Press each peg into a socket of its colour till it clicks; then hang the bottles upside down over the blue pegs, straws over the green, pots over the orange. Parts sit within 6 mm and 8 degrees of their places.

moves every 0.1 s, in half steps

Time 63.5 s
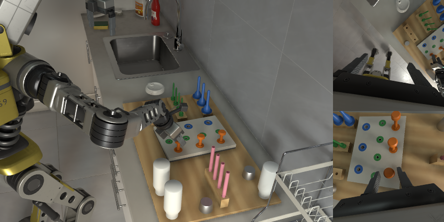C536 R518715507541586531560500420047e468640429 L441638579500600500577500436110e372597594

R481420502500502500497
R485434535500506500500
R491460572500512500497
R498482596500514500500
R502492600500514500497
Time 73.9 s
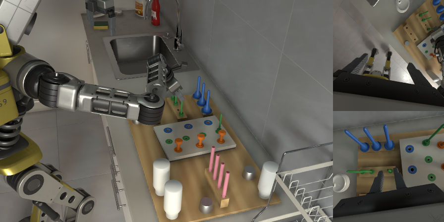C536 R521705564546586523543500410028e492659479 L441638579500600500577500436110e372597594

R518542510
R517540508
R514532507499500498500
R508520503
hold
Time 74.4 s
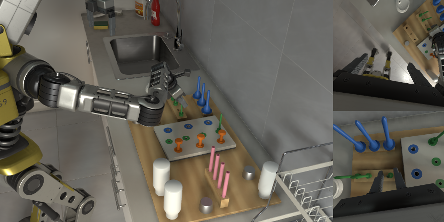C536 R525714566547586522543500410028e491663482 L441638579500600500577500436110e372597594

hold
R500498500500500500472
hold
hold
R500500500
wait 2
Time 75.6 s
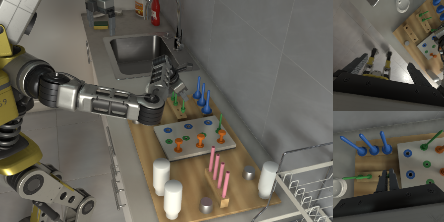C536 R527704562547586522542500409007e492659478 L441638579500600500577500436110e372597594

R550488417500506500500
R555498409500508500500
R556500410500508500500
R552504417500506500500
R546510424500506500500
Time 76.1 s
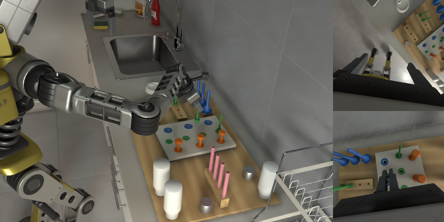C536 R541703539548586519537500407007e489655461 L441638579500600500577500436110e372597594

R532520446500506500500
R519526469
R508522490
R501512497
hold
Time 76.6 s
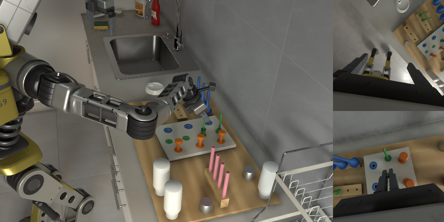C536 R546707531548586518534500406007e487655456 L441638579500600500577500436110e372597594

hold
hold
R501500502499500498500
R501502502
R501508502497500499500
R500512500
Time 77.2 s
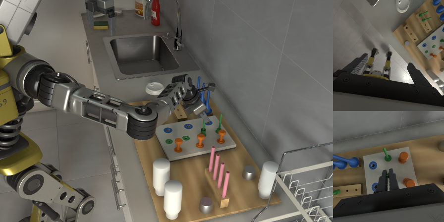C536 R546708531549585517534499406007e487656457 L441638579500600500577500436110e372597594

R500520500
R500524500
hold
R502514499
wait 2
R502524499
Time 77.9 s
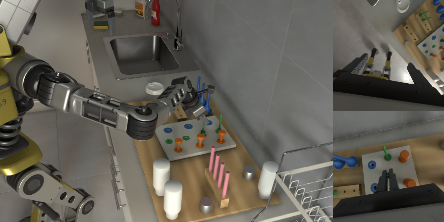C536 R545711531549585517534499406007e487656457 L441638579500600500577500436110e372597594

R502534499
R502532499
hold
hold
R502512499
R502500499
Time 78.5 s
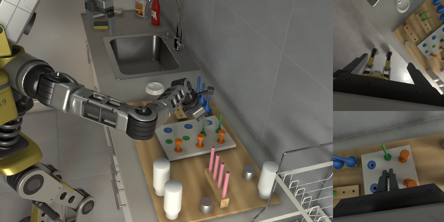C536 R546712531550585517534499406007e487657457 L440638579500600500577500436110e372597594

R500496500
hold
hold
R499496498500500500522
hold
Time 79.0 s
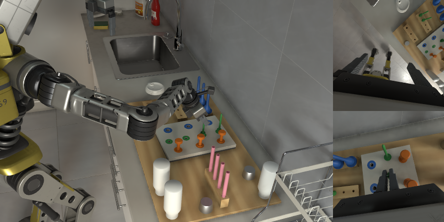C536 R546712531549585517534499406009e487657457 L441638580500600500577500436110e372597594

hold
R500500500
Re500494500
hold
hold
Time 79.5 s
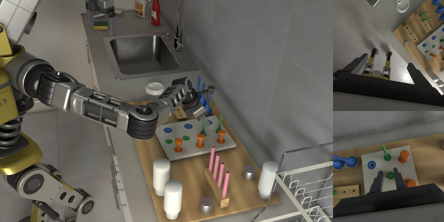C536 R546711531549585517534499406029e487655457 L441638579500600500577500436110e371596594

hold
hold
R493478499
R487452495
R479424492
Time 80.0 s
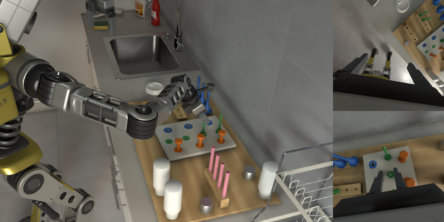C536 R545708531549585517534499406029e487654456 L441638580500600500577500436110e372596594

R470414501500498500500
R460438538500490500500
R454472576500482500500
R450494598501478502500
R450498602501476502500e519508566
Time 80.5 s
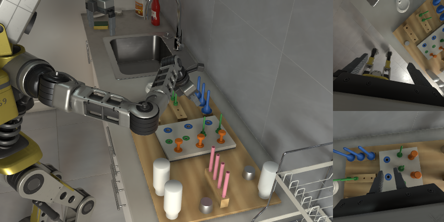C536 R535694541548585521543499410029e489654462 L441638579500600500577500436110e372596594

R450500602500476500500
R450500602500478500500
R449502600501478502500
R449502600501476502500
R451510595500476500500
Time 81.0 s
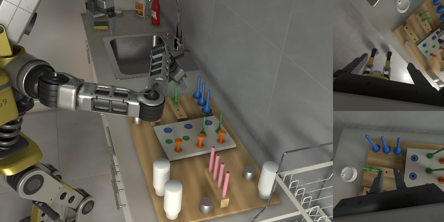C536 R522694568541586531561500421029e492656482 L441638579500600500577500436110e372597594

R457520584500480500500
R474534549502486499500
R492542517502492499500
R500530500
R501510497
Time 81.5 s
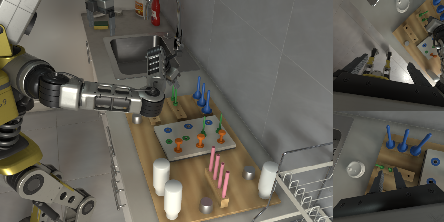C536 R514701583536586537571500430029e492660491 L441638579500600500577500436110e372597594

hold
hold
R504514505
R509528509
R512540512
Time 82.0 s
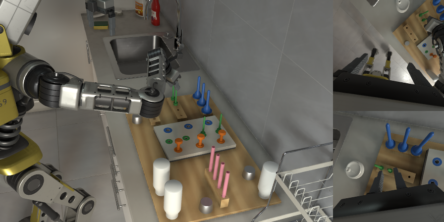C536 R515705584536586537571500430029e491661491 L441638579500600500577500436110e372597594

R513542514
R512540512
R509532511
R505518506
hold
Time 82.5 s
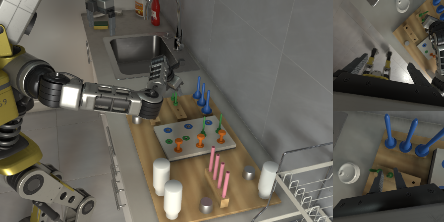C536 R518713586536586537571500430029e490665495 L441638579500600500577500436110e372597594

R500500500
R500500500500500500471
hold
hold
hold
hold
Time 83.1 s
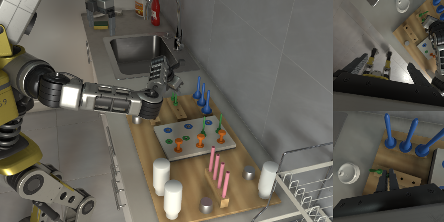C536 R518714586536586537571500430007e490665495 L441638579500600500577500436110e372597594

hold
R500480500
R500462496e506476495
R504454476
R509456452
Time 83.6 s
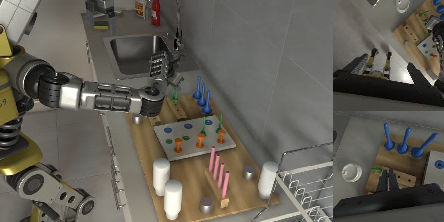C536 R518707584537586537571500430007e491661492 L441638580500600500577500436110e372597594

R514468425501506502500
R518484406501512502500
R518496397498514501500
R518498397498512501500
R518500397500512500500
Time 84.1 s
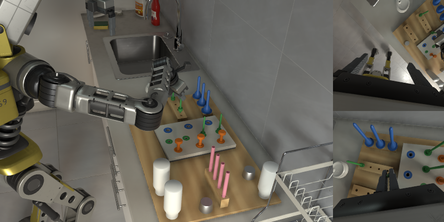C536 R523702557540586533564500423007e491657470 L441638579500600500577500436110e372597594

R518500397500512500500
R518502397500512500500
R518504399500512500500
R515508414498510501500
R512510431498508501500
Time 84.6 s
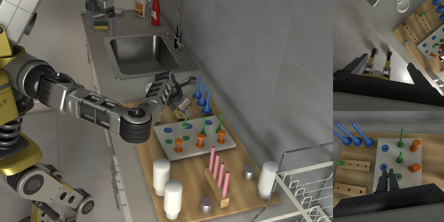C536 R527704532543586529556500417007e484651448 L441638579500600500577500436110e372597594

R510518449500506500500
R506524466500504500500
R502520486
R500510496
hold
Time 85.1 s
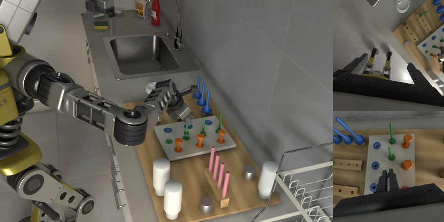C536 R528708525543586528554500416007e481649443 L441638580500600500577500436110e372597594

hold
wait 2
R498502501
R498508501
R500514500
R500520500
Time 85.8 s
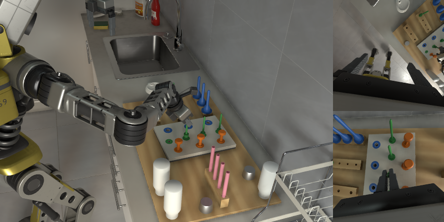C536 R528710526544586528554500416007e481650443 L441638579500600500577500436110e372597594

R500522500
R500518500
R500514500
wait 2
R500524500
R500534500
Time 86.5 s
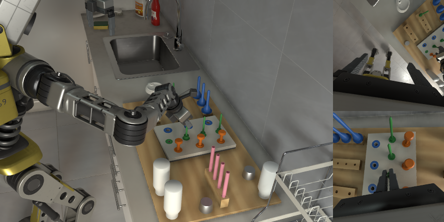C536 R528712526544585528554500416007e481650444 L440638579500600500577500436110e372597594

R500534500
hold
hold
R500512500
R500500500
R500498500
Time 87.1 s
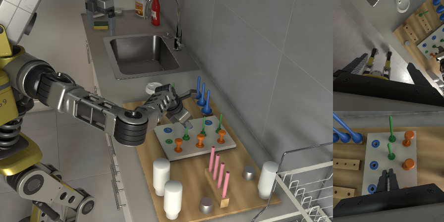C536 R528712526544585528554500416007e481650444 L441639580500600500577500436110e372597594

hold
R497496499
hold
R497496499500500500522
hold
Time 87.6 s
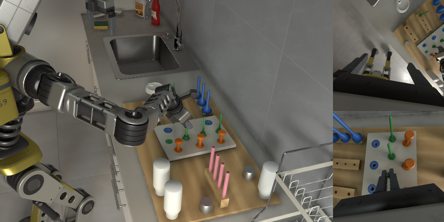C536 R528712526544585528554500416009e481650444 L441638579500600500577500436110e372597594

hold
hold
hold
hold
R494480496
R488454492
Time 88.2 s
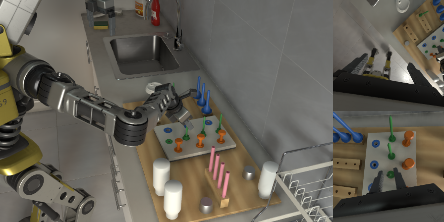C536 R527710525544586528554500416029e480650443 L441638579500600500577500436110e372597594

R482424489
R476414496
R476438538500494500500
R479472583498490501500
R481494608499488503500e548530586
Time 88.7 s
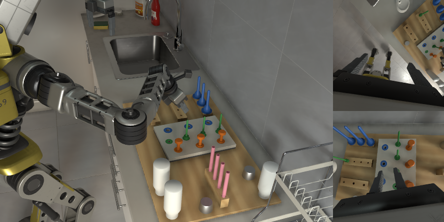C536 R522694532543586529557500418029e482650446 L441638579500600500577500436110e372597594

R481500612500488500500e543524593
R480500610502488499500
R480500610500488500500
R480500610500488500500
R480500610502486499500
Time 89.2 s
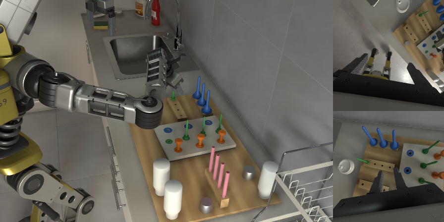C536 R517694559539586533565500424029e492656472 L441638579500600500577500436110e372596594

R480500609502486499500
R481502608500488500500
R482510603500488500500
R484520589500488500500
R489534553502492499500
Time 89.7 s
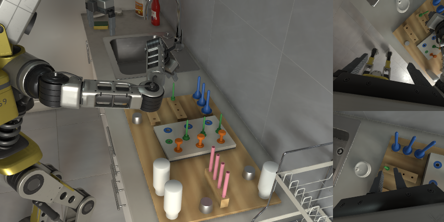C536 R512696590534586538574500433029e491659498 L441638580500600500577500436110e372596594

R497540517502496499500
R500530500
hold
hold
hold
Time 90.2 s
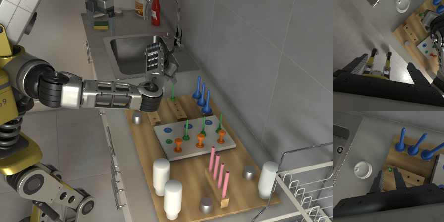C536 R512702593534586539575500434029e490661499 L441638579500600500577500436110e372596594

R504514505
R509528509
R510540513
R513542514500498500500
R513540514
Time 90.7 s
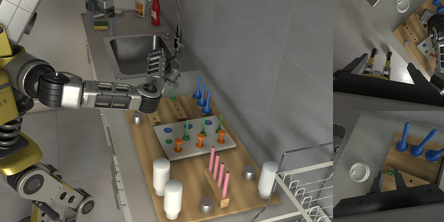C536 R514710595533586539576500435029e489664502 L441638579500600500577500436110e372596594

R509534511
R505518506
R502506504
R500500500
R500500500500500500471
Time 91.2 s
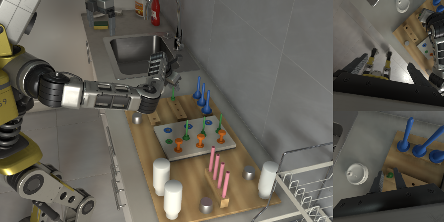C536 R515714597533586539576500435029e488666504 L441638579500600500577500436110e372596594

hold
hold
hold
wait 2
R500480500
R500462496
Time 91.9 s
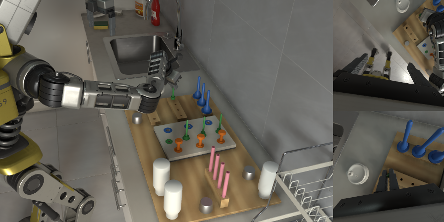C536 R515711597533586539576500435007e488666504 L441638579500600500577500436110e372596594

R499452474
R497456446
R497470418500502500500e519482421
R496484401500504500500e515482403
R496494392500504500500
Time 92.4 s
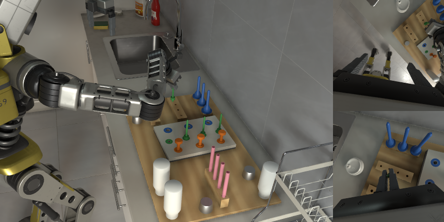C536 R514702578535585539575500434007e492661487 L441638579500600500577500436110e372596594

R495500390498504501500
R494502391498504501500
R494502391
R495502390498502501500
R495502390498504501500
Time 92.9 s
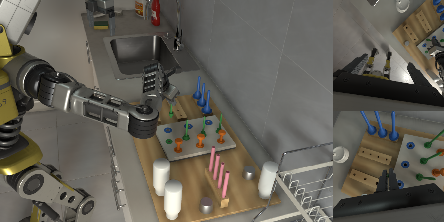C536 R513703551536586537573500432007e488655458 L441638579500600500577500436110e372596594

R496502392
R495504394501504502500
R497508407
R496512425500502500500
R497518446
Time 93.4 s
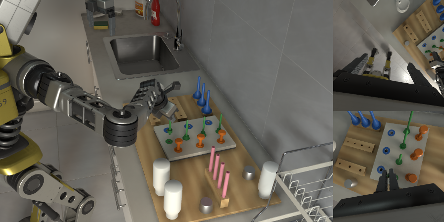C536 R511705523536586537571500429007e475644436 L441638579500600500577500436110e372596594

R498524463498502501500
R501520482
R500510496
hold
hold
R498502501
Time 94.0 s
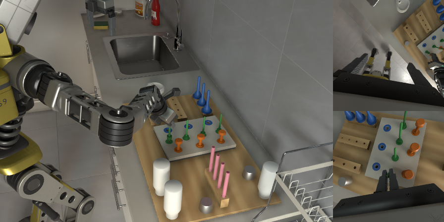C536 R511708520536586536570500429007e473642433 L441638579500600500577500436110e372596594

R498504501
R498508501
R500512500
R500520500
R500524500
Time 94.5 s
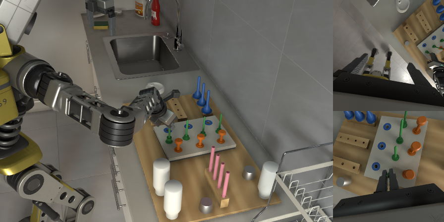C536 R511710520537586536570500429007e473643434 L441638579500600500577500436110e372596594

R499518498
R499514498
hold
hold
R500524500
R500534500
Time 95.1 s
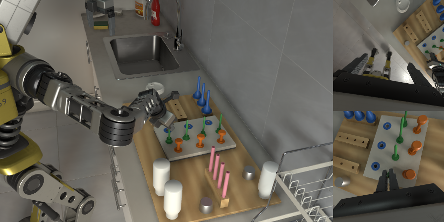C536 R511711520537585536570499429007e473643434 L440638579500600500577500436110e372596594

R500534500
hold
hold
R499512498499500503500
R499500498
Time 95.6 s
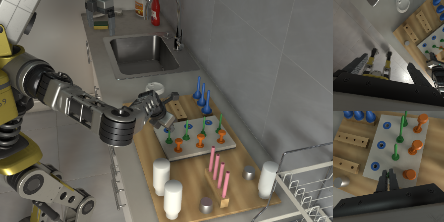C536 R511712520537585537570500429007e473643434 L441638580500600500577500436110e372596594

R500498500
hold
hold
hold
R499498498500500500522
hold
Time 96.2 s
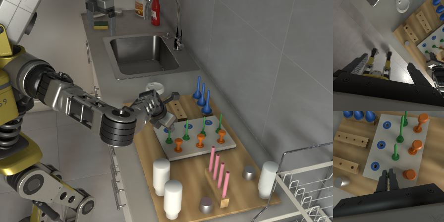C536 R511712520537586536570500429018e473643434 L441638579500600500577500436110e372596594

hold
R500500500
hold
hold
R501478502
R502454510
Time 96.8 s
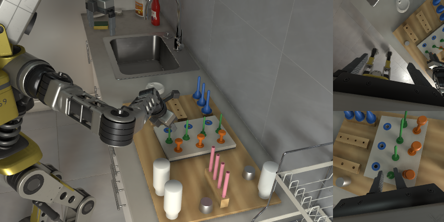C536 R511709521537586536570500429029e473642434 L441638579500600500577500436110e372596594

R511440534
R520438563504500498500
R530452585505500496500
R534472597506500493503
R537488604507502492500e550542589
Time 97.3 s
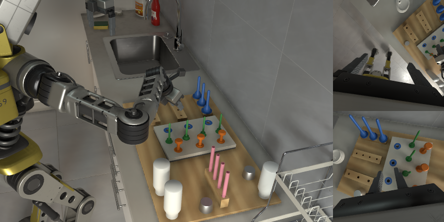C536 R518697540540583539570500429032e482650445 L441638579500600500577500436110e372596594

R537496604507502492500e542532591
R537498604507500492500
R537498604507500492500
R537500604506502493500
R537500604506502493500
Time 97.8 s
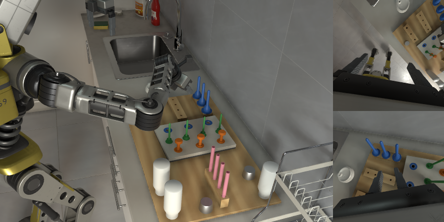C536 R528696569545578543569500428032e491658471 L441638579500600500577500436110e372596594

R536498602507500492500
R538498601507500492503
R538502601509500491500
R535506596509500491500
R527512573506502493500
